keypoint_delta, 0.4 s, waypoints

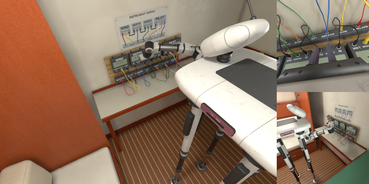R -20 677 1086, -21 86 46, -91 0 -42, 25. Base. Camera 1705, -7 68 73, 99 11 0

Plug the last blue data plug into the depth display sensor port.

R584492445504502499496501495 B500500500
